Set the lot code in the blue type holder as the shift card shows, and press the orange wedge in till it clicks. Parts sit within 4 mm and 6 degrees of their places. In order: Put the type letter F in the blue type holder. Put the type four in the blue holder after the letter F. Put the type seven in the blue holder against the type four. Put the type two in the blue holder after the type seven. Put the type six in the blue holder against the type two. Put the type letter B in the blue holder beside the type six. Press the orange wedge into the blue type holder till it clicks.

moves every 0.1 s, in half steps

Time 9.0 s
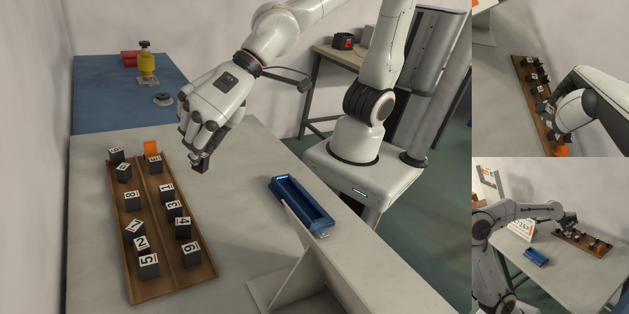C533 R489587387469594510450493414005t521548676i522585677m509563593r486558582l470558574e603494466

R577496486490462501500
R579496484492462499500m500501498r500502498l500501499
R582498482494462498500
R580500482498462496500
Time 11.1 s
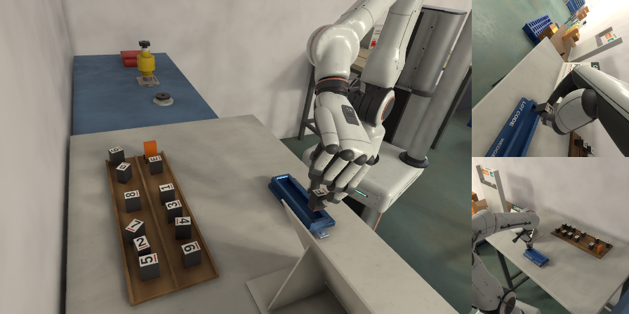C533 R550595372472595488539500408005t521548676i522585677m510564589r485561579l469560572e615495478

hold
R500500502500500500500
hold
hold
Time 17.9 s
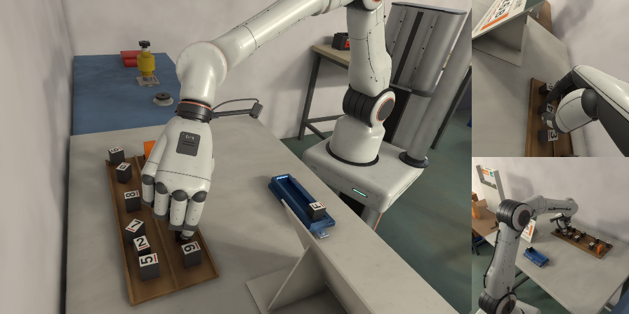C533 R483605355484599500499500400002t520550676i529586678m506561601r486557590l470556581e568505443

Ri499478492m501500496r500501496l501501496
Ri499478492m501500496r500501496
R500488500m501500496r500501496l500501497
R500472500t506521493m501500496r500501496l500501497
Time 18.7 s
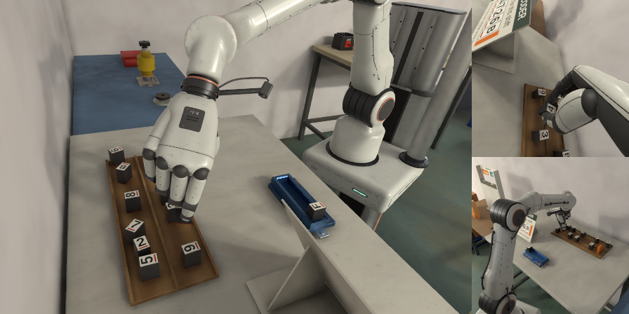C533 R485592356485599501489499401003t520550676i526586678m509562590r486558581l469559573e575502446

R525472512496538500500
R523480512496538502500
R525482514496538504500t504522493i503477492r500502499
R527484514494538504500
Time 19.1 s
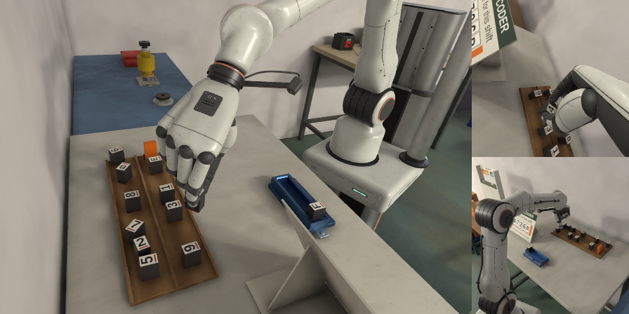C533 R490588358485599502461495408004t521549676i523586678m510564589r486560580l469560572e586497452

R525486514494536506500
R523490514496534506500
R523492514496532506500
R523492514496530506500t502522493
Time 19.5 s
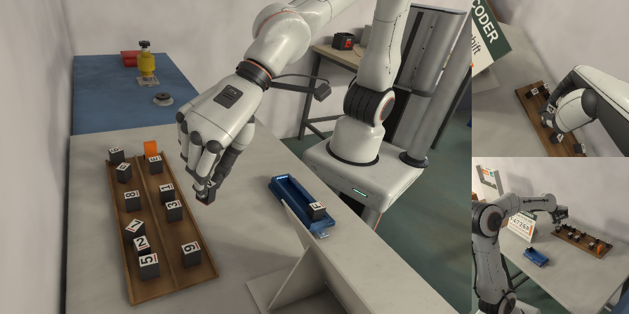C533 R494585361482598501439489421004t521549676i523586678m510564589r486561579l469559572e595495457

R523492512496528506500
R521494512496530506500
R521494512496530506500
R523494512498532506500
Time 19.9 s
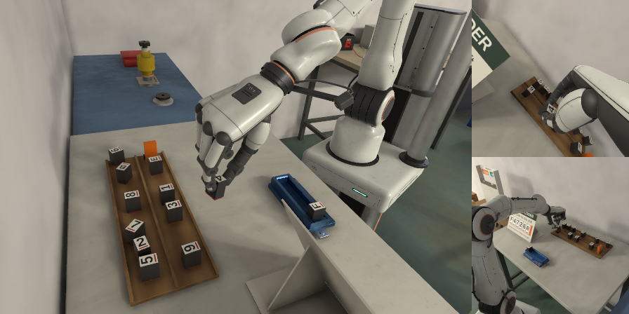C533 R499584363478598500424483437004t520549676i523586678m510564589r486561579l469559572e600494461

R525494514497536508500
R527496514497538508500
R527496514497538508500t502521492
R527496514500540506500
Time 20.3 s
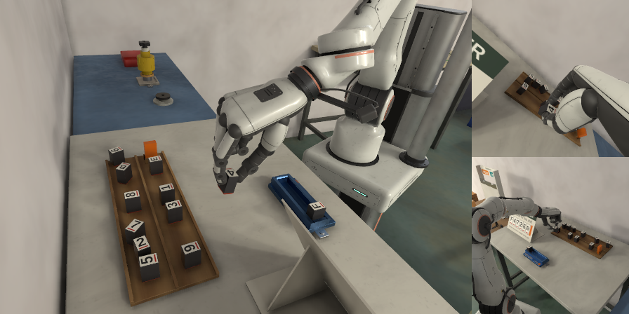C533 R505583366473596503411477460004t519549676i523586678m510564589r486561579l469559572e603494463

R527496514502540506500
R527500512502540504500
R527502512502540502500
R527502514502540500500
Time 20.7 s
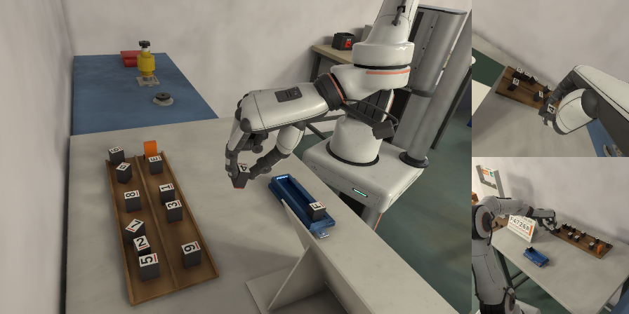C533 R510583369472595510404473488004t518549675i523586678m510564589r486561579l469559572e601494459

R527502514502540498500
R527502514502540496500
R525502514502540494500
R525504516503540492500
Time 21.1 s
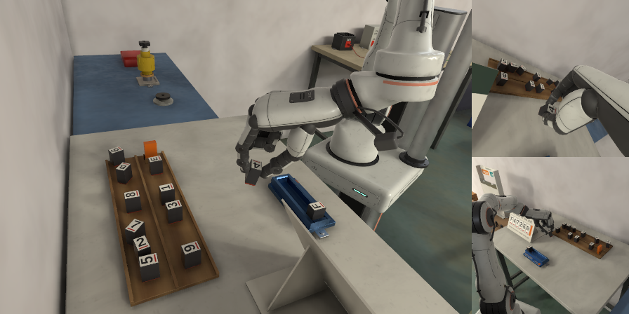C533 R516583372477596517405474517004t518549675i523586678m510564589r486561579l469559572e599495451

R525504514503540492500
R527504514501540492500
R525506516499538490500t503521493i504477491
R525506518499538490500
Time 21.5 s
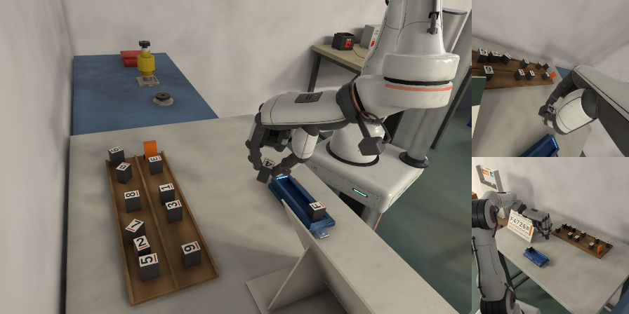C533 R522584375487597521413479544004t518549675i523586678m510564589r486561579l469559572e596497444

R525506516499540490500
R525508516497540490500
R525508516495540490500
R525508518495538492500
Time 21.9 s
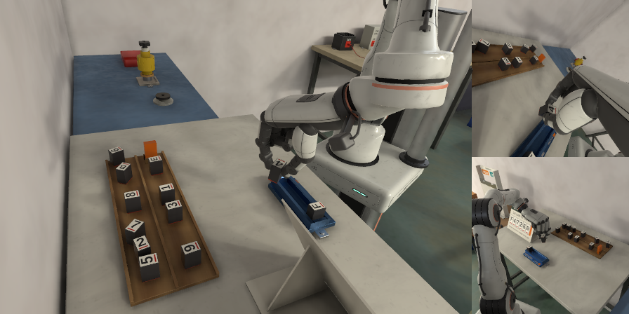C533 R527585378498598520426485565004t517550675i524586677m509564589r486561579l469559572e594499439

R525510518495538492500
R525510516494538494500
R523510516496538494500
R523512516496540496500
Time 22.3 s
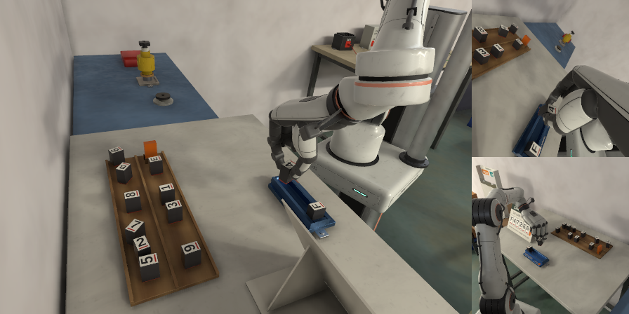C533 R533587380506599515447491584004t516550675i524586677m509564589r486561579l469559572e591500437

R525514516496540496500
R525518518498536496500
R525522518500534498500
R523528514500526498500
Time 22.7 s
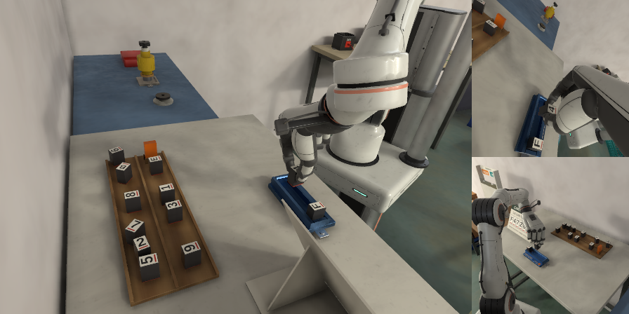C533 R539592384512599509476494597004t516550675i524586677m509564589r486561579l469559572e589501435

R517532511500516498500
R509524509
hold
R500500502
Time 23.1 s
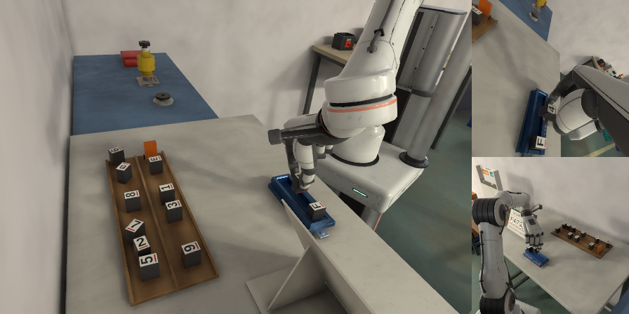C533 R541597385513599509483494598004t516550675i524586677m509564589r486561579l469559572e588501435

hold
R500498502
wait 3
Rt506521494
hold
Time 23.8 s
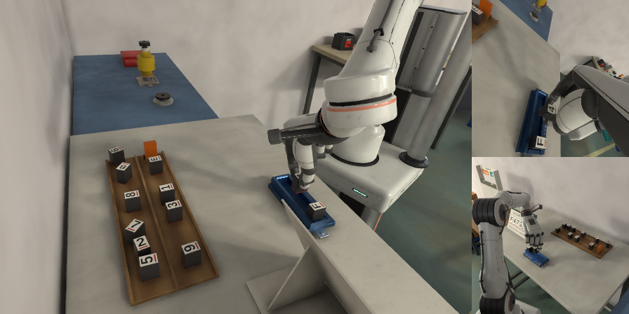C533 R541597385513599509483494598004t517549676i524585677m509564589r486561579l469559572e588501435

hold
R500508506496498502500
R502516506492494503500
R502518504
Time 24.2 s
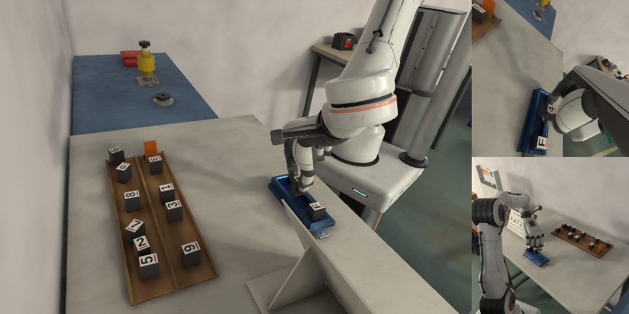C533 R541599385512599506481496598004t517549676i524585677m509564589r486561579l469559572e589501436

R502518502
R500518502
R500516502
R500512502
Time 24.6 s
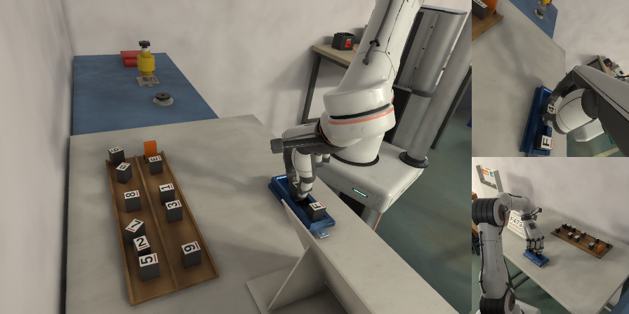C533 R541603385512599506480497598004t517549676i524585677m509564589r486561579l469559572e589501436

R500508502
R500504504
hold
R500498502
hold
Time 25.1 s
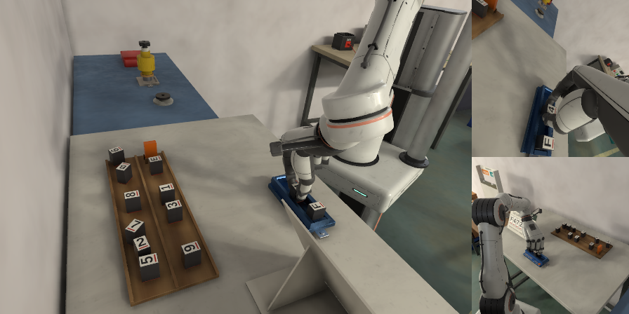C533 R541604385512599505480497598004t517549676i524585677m509564589r486561579l469559572e589501435

Rt504517495i501484495
R500500502t501506498i500494498
Rt500499500i500501500
Rt500498500
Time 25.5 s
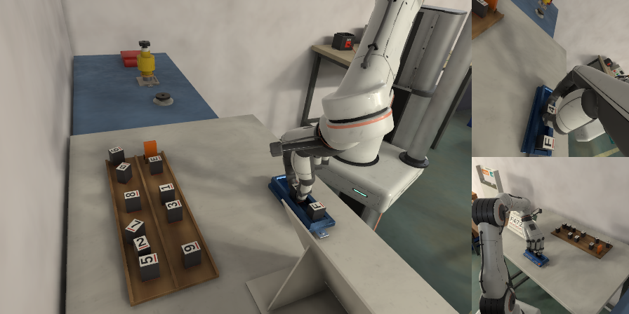C533 R541604385512599505480497598006t517548676i524587678m509564589r486561579l469559572e589501435

Rt501498500i501501500
Rt500498500i500502500
R500496502t500496500i500504500
R500482502t500497500
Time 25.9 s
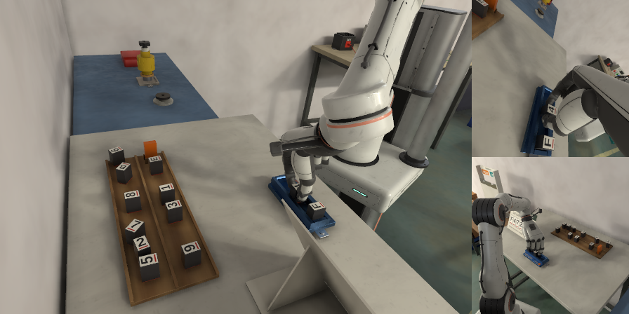C533 R541604385512599505480497598010t517545676i524589678m509564589r486561579l469559572e589501435

R500464502t502496500i499502500m500499505r500499502l500499502
R490456499t503497500i498501500m500499508r500497509l501497507
R477458492500496502500t504496500i498502500m499499508r500498506l501498505
R457468485497486508500t503497501r500496506l502496505
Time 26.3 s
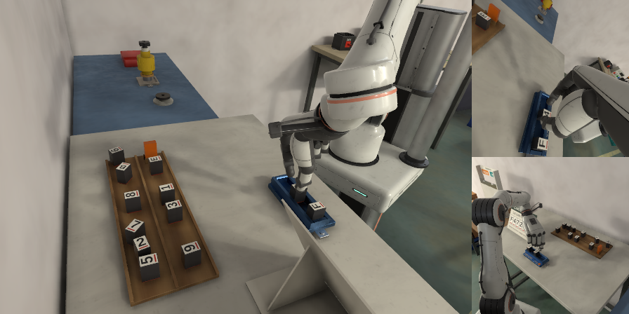C533 R539596384511599505479497598015t519541676i522592678m509562597r486559586l469557578e589500437

R439476479495476512500i499502501m500500503r500497505l501498504
R432480477495470516500i499501500m500500503l501498504
R432484477493468517500m500500503r500500503
R434488477491466517500m500500503r500501502l500500502
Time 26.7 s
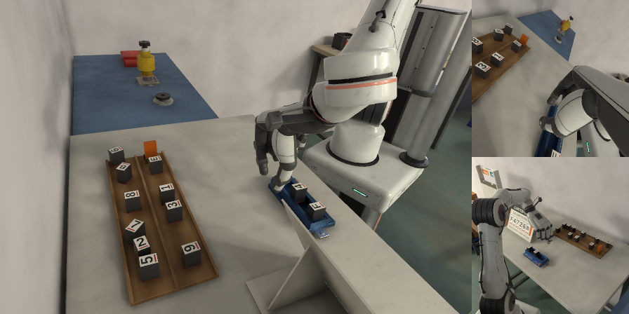C533 R522591378499600502457498590018t521538677i522595678m509562601r486556591l470554582e589500437

R433490479489466517500m500500503r500501502l500501502
R434492477489464517500m500500503r500501502
R431492479487464517500m500500503l500501502
R431494479485466517500m500500503
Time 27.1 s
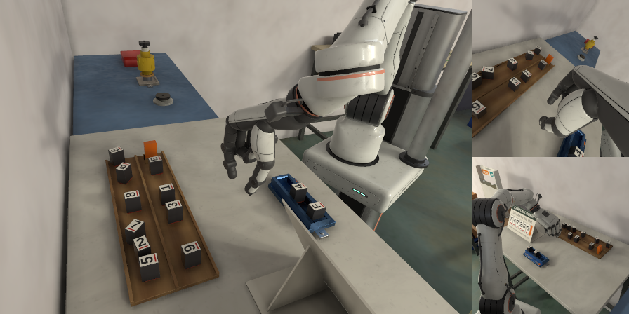C533 R507590373489599492435499576018t521538677i521595678m509562604r486557593l469555584e590499440

R431494479485466515500
R431496479485466515500
R431498481483466513500
R429500481481466513500
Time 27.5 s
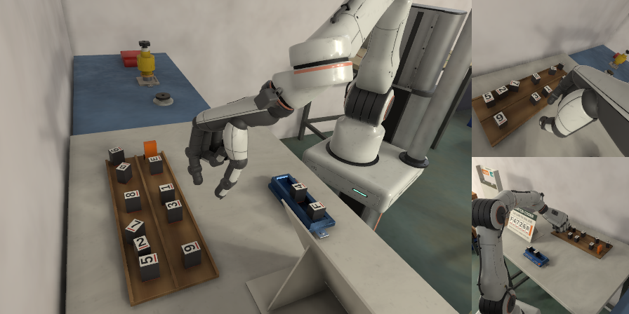C533 R493590367485597480420499560018t521538677i521595678m509561605r486557593l469556585e590498445

R429500479481466511500
R429502479481466511500
R429504479481468509500
R429510479481470507500
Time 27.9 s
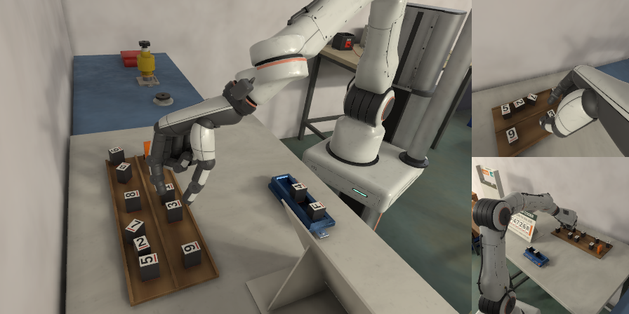C533 R476590360487592463406501535018t521538677i521595678m509561605r486557593l469556585e586498447

R431512479483474507500
R445514482488484505500
R463512485494494504500
R483508493
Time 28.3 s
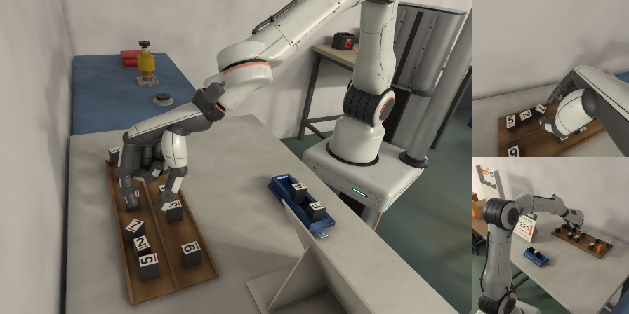C533 R466593356490590457403501524018t521538677i521595678m509562605r486557593l469556585e579501444

hold
R500498502498500502500
hold
hold
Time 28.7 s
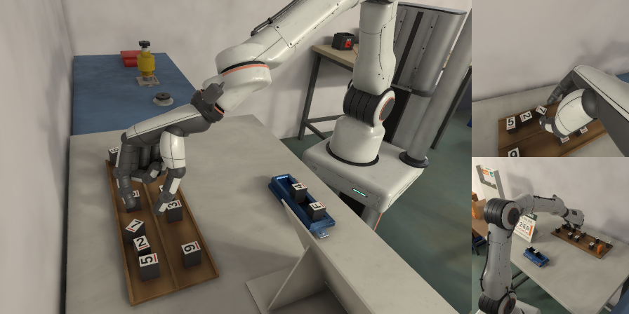C533 R465594356489589456403500524018t521538677i521595678m509562605r486557593l469556585e578501444

R502500502
hold
R496502498
R489508491
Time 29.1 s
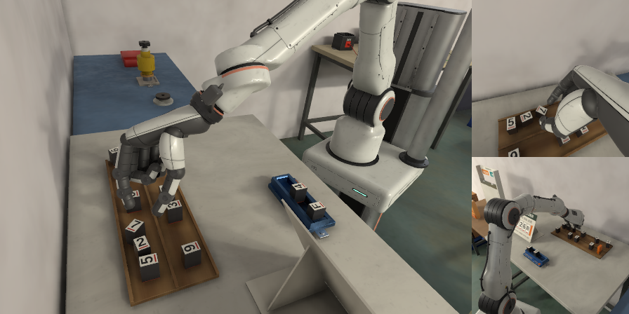C533 R464594355489589456403500524018t521538677i521595678m509562605r486557593l469556585e578501443

R483516487
R481522485
R485526489
R492528495
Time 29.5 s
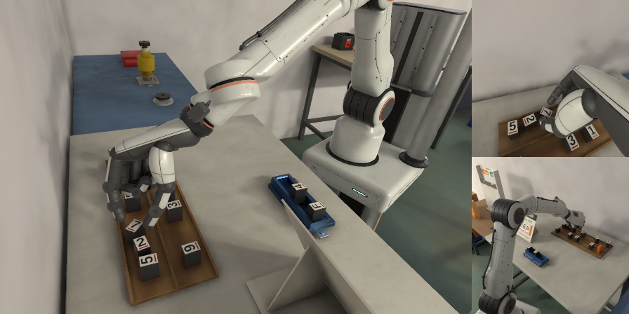C533 R461600352489589456403500524018t521538677i521595678m509562605r486557593l469556585e573504440

R498522500
R500522502
R500518502t500507500i500495500
Rt500512500i501490501
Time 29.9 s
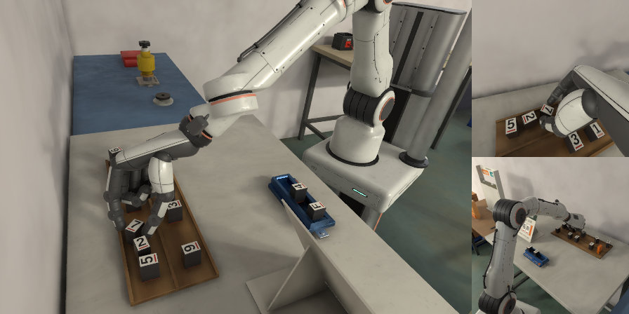C533 R460605352489589456403500524014t521542677i522592678m509562605r486557593l469556585e572505438

R502500502i501489501
Rt500505500i500495500
Rt501504498i501494498
Rt501513495i502486495m500500496r500501497l501500497
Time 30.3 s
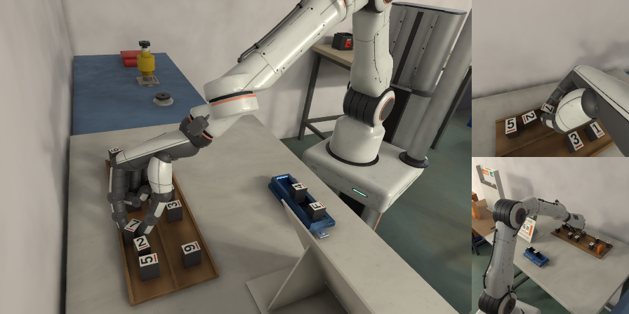C533 R460605352489589456403500524006t521547677i522586679m509562606r486557593l469556585e572505438

Rt502520493i503480493r500500496l501501496
Rt503524492i504477492m500499495r500500496
Rt503524492i504476491m500500495r499500496l501501496
Rt503524492r499500496
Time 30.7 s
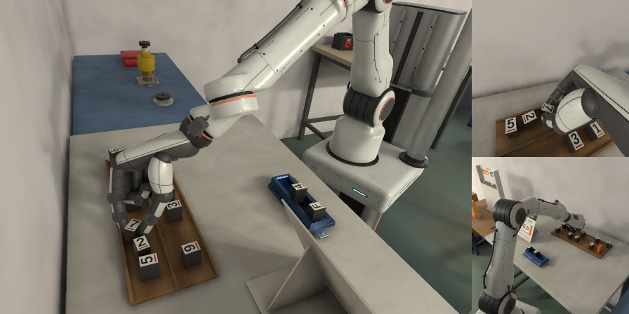C533 R461605352489589456403500524004t521548676i523585678m509561600r486557589l470557580e572505438

Rm500500496r500501496l501501497
R502488500m500500496r500501496l500501497
R502472500
R504452504500496500500m500500496r500501496l500501497
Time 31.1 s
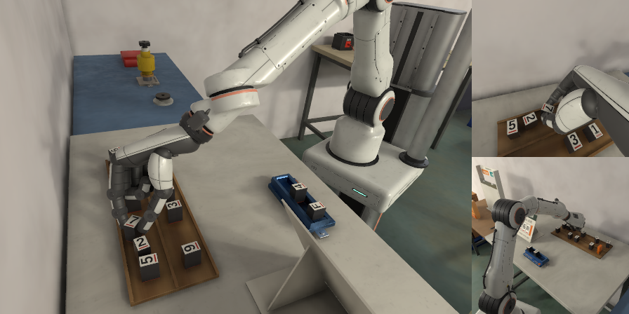C533 R461602352489589456403500524004t521548676i522585678m510562595r486558584l470558576e572505439

R509438511500490500500m500500496r500501496l500501497
R519442517500480500500
R526458522500472502500m500501497r499502498l500501498
R528476524500468502500
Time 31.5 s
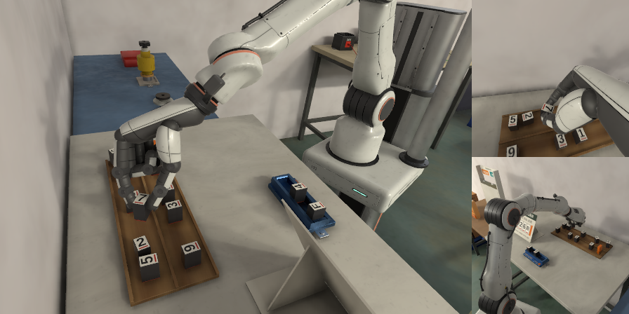C533 R464591355494589455401499511004t521548676i522585678m510562591r486559580l469559573e578501445

R526484524500470502500m499502498r499502499
R524490522500472504500
R526492522500472504500
R524494522500474502500
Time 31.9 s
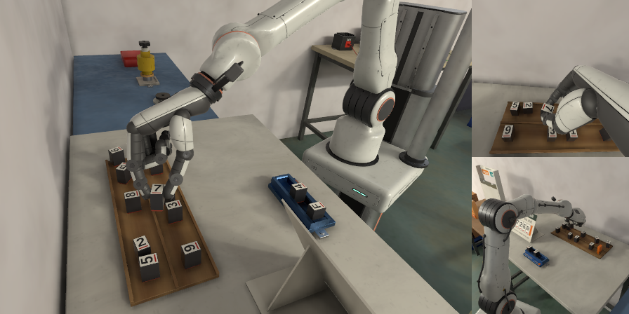C533 R470589360501589455401496490005t521548676i522585678m509564589r485561580l469560573e582498451

R524496522498474502500
R524498522498474502500
R524498522498474502500
R528500522498472502500
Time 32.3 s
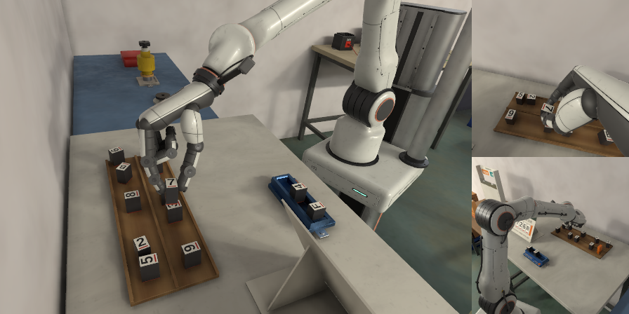C533 R476589365509589456405494469005t521548676i522585678m509564589r485561580l469560573e584497455

R528502524500468502500
R532502527500464500500
R534502529498462500500
R536506531500460498500
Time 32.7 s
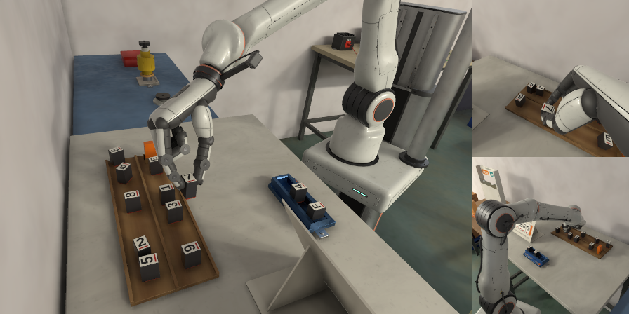C533 R484590371519589459417492445005t521548676i522585678m509564589r485561580l469560573e584497457

R534510529502460496500
R534512527502460494500
R534516527504460494500
R534520529504460494500
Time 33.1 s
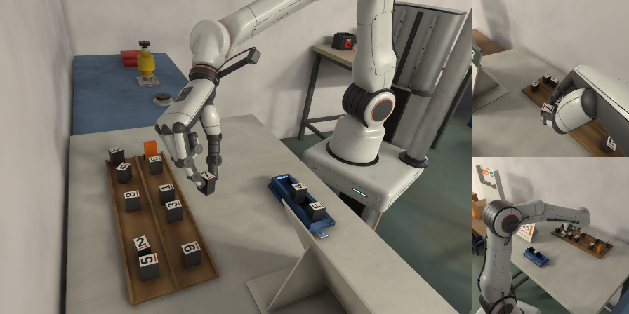C533 R492592377531590469436495423005t521548676i522585678m509564589r485561580l469560573e579498458

R532522527504462494500
R530524524504462494500
R529528520504464496500
R525534518504474498500
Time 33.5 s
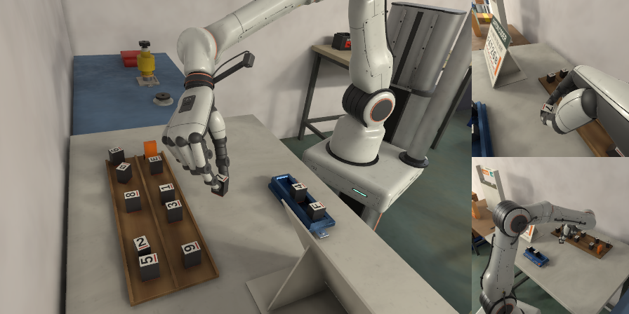C533 R498598382539590481459498409005t521548676i522585678m509564589r485561580l469560573e572501456

R519536515502482498500
R513532509
R506526504
R502520502
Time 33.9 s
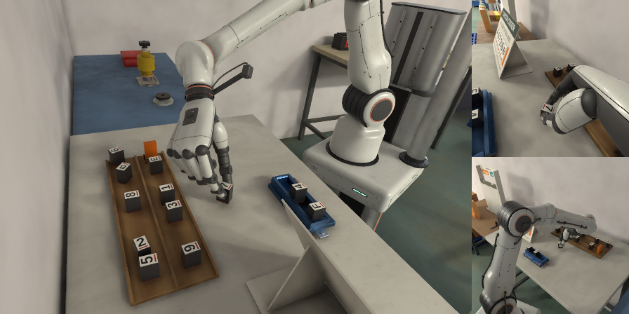C533 R500604384541590483464499407005t521548676i522585678m509564589r485561580l469560573e569502455

R500516502
R502508502
hold
hold
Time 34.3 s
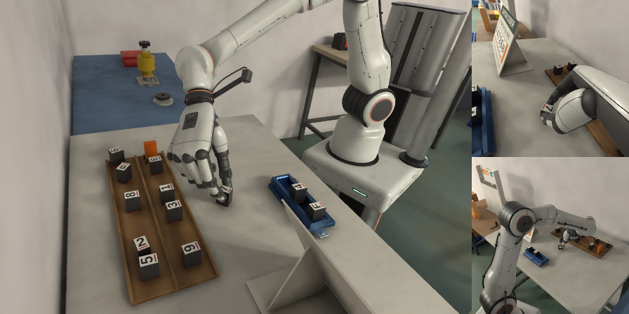C533 R500607384541590483464499407005t521548676i522585678m509564589r485561580l469560573e568503455

Rt504524492
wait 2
R502498500
hold
R502500500
hold
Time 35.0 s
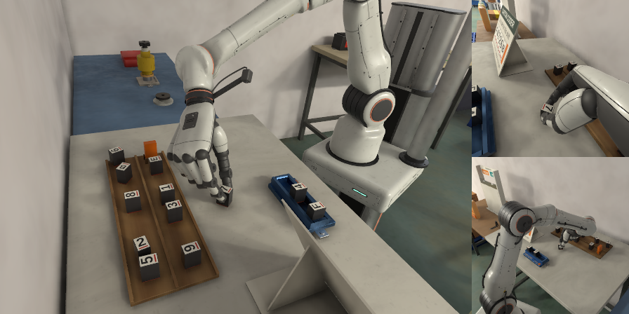C533 R500607384541590483464499407005t521548676i522585678m509564589r485561580l469560573e568503455

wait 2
Rt502513496i502488496
Rt500501500i500499500
R502500500t500499500i500501500
Rt500498500i500501500
Rt501498500i500502500
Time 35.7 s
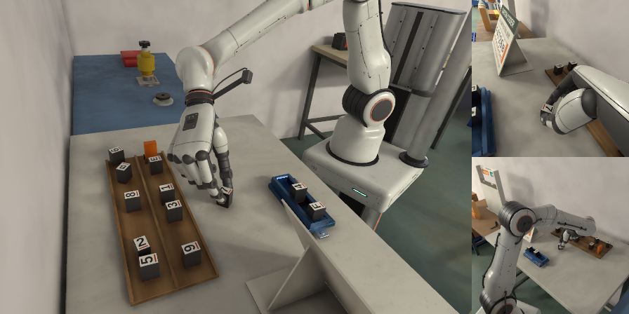C533 R500607383541590483464499407009t521546677i522587678m509564589r485561580l469560573e568503455

R502494502t500498500i499502500
R502480502t500493500i499507500m500497504r500500504l501497503
R500464502m500499505r500498505l500498504
R495456508m500498511r500497510l501497508
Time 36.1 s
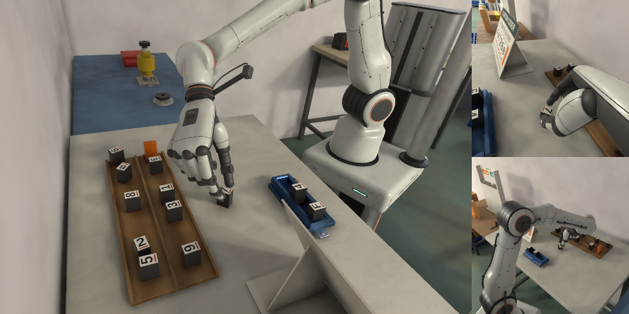C533 R500603384541590483463499407016t521540677i521593678m509562593r486560583l469557575e570502456

R491460515500498498500m500501507l501499505
R486470521t501500500m500500504r500500505
R484480525500500498500m500500503r500500503l501500502
R491488517m500500503r500500503l500500502
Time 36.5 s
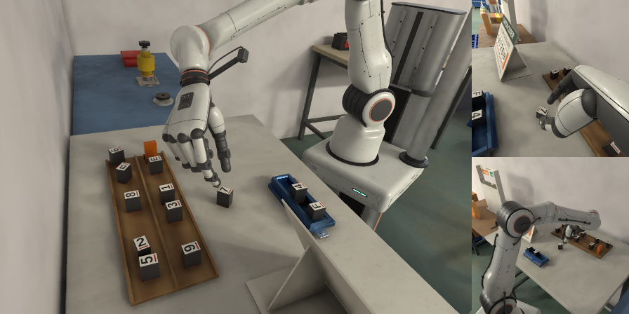C533 R497597388542589483464500407019t521539677i521595679m509562599r486558590l469556581e570502457

Rm500500503l500500502
Rm500500503r500499502l500500502
Rm500500503l501500502
R504500498m500500503
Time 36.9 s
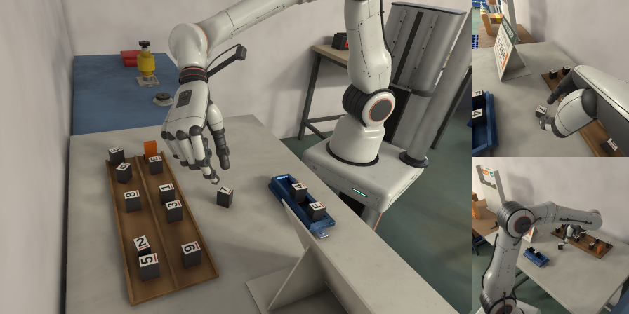C533 R497596388542589484464500407018t521539677i521595679m509562604r486557593l469556584e569502457

R509504491l501499501
R513512483500502500500
R516520479500504500500
R516526479
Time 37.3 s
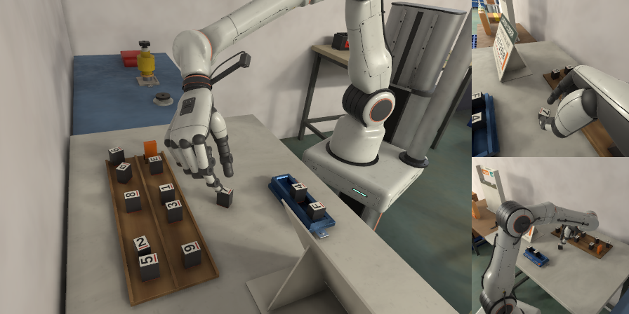C533 R499599385542589483463500407018t521539677i521595679m509562605r486557594l470555584e570502456

R511528489500502500500
R506526496
R504524500
R502522502t500502500i500495499
